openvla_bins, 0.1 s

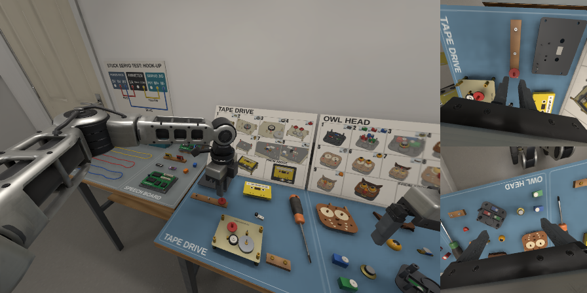R 374 191 277, 0 87 49, -95 -15 27, 110. L 7 142 483, 0 87 49, 51 -42 75, 21. Base. Camera 434, 0 -87 -49

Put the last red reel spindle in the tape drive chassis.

128 128 128 128 128 128 255 128 129 129 127 128 128 40 128 128 128
